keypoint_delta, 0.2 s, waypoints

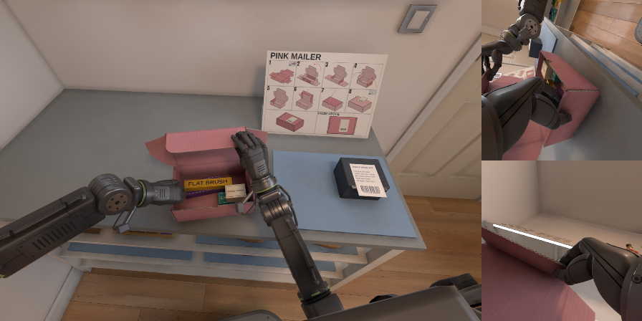R -12 408 403, -50 1 86, 1 -100 2, 2, tips 14 34 104, 17 48 107, 4 48 106, -12 49 105, -23 41 92. L -189 565 325, -7 87 49, -100 -3 -8, 5, tips 12 -26 104, 18 -44 105, 3 -43 106, -11 -42 102, -24 -40 92. Base. Head -11 50. Camera 623, 0 77 64, 100 0 0

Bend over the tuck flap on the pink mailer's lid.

R499517497501504500501495500t500497500i501501500m500501499r501500499l500502500 L499500500505501500496501499t501485495i499505498m500506497r501505498l500499500 B500500500
